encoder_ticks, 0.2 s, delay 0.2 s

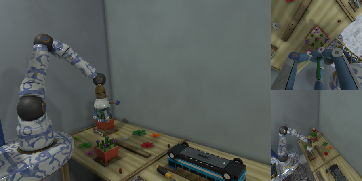R joints -52 30 -63 126 38 45 133, 417 -7 226, 1 0 -100, -98 -19 -1, 0, tips 0 0 126, 8 -11 127, 7 7 125. Torso joints 578. Base. Camera -190 -902 599, 69 70 -18, 70 -71 -6
1458,2385,1335,3485,2480,2564,3562,0,0,0,126,8,-11,127,7,7,125,578,0,0,2048

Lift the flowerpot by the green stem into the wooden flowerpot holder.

1455,2384,1332,3483,2476,2567,3564,20,0,-15,133,14,9,133,-16,8,133,578,0,0,2048
